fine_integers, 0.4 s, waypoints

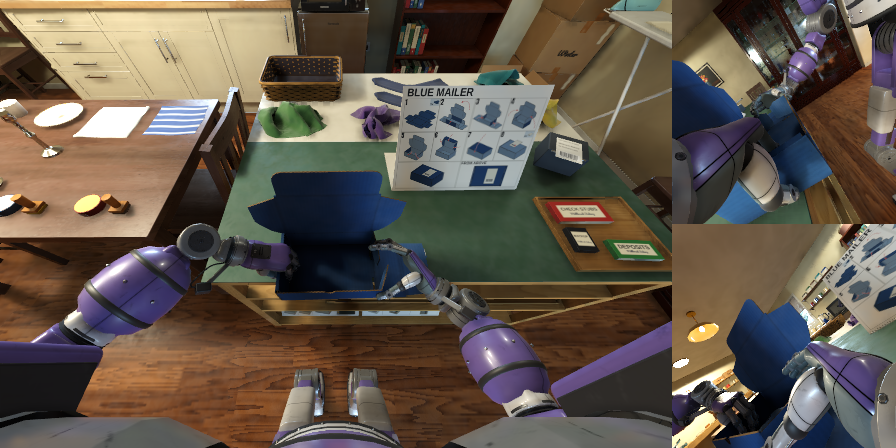R 301 -97 73, -4 100 -8, 95 6 31, 96, tips 16 -18 120, 21 94 126, 6 97 125, -6 96 120. L 300 118 29, 1 -24 -97, -7 97 -24, 11, tips 15 -19 124, 21 -45 124, 2 -46 125, -13 -47 122. Base. Head 0 57. Camera 100 0 578, 54 0 -84, 0 -100 0
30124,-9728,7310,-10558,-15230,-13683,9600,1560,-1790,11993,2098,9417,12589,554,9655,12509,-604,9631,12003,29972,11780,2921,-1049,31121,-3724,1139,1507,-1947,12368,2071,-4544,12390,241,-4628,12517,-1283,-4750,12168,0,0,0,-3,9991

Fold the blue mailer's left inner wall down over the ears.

30098,-9732,6538,-10810,-14935,-13341,9577,1529,-1630,12045,2091,9396,12578,413,9564,12522,-1279,8975,12130,30082,11965,2994,-1100,31099,-3930,0,1712,-4295,11867,1878,-2990,11539,544,-3716,11909,-1127,-4191,11912,-14,7,0,-6,9989
